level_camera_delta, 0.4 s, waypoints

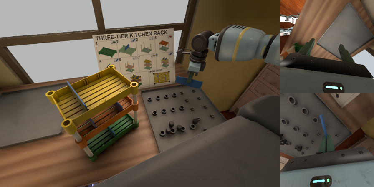R 258 434 526, 0 100 1, 39 -1 92, 2. L -509 271 224, 0 100 0, -67 0 74, 80. Base. Camera 545, 0 71 70, 100 0 0

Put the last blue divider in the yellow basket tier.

R399407448499514500498 L500500500
